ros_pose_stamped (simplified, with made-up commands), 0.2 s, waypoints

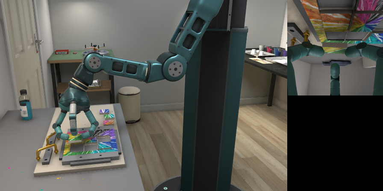R 447 -350 772, 58 28 -76, -6 95 31, 37, tips 0 -31 137, 25 14 137, -18 10 134. Base. Camera 1083 68 1150, -90 -29 -32, -30 95 -1
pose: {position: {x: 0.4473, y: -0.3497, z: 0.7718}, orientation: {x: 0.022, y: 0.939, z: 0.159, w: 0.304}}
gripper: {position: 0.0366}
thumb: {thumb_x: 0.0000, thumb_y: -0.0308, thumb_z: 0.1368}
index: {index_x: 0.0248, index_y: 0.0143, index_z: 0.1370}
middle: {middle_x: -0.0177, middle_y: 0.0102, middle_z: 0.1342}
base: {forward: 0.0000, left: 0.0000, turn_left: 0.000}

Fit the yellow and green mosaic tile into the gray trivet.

pose: {position: {x: 0.4533, y: -0.3443, z: 0.7579}, orientation: {x: 0.019, y: 0.939, z: 0.159, w: 0.306}}
gripper: {position: 0.0227}
thumb: {thumb_x: 0.0000, thumb_y: -0.0278, thumb_z: 0.1351}
index: {index_x: 0.0199, index_y: 0.0093, index_z: 0.1340}
middle: {middle_x: -0.0173, middle_y: 0.0102, middle_z: 0.1340}
base: {forward: -0.0004, left: 0.0000, turn_left: 0.000}
